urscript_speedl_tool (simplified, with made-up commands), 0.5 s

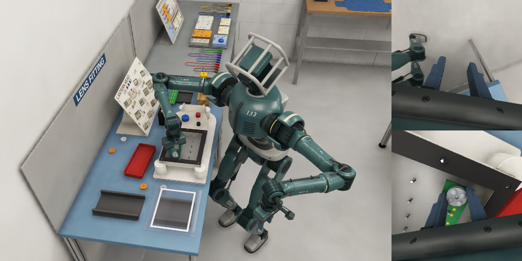R -132 1275 1200, 0 100 0, -90 -1 -43, 33. L 246 1191 743, -2 100 0, -78 -1 -63, 38. Base. Camera 1364, -1 68 73, 100 2 0

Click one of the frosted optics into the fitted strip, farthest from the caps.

right: speedl(in_tool([0.000, -0.001, 0.008, 0.00, 0.00, 0.00]), a=5)
right: rq_move(253)
left: speedl(in_tool([0.000, 0.000, 0.000, 0.00, 0.00, 0.00]), a=5)
left: rq_move(167)
set_base([0.000, 0.000, 0.000])
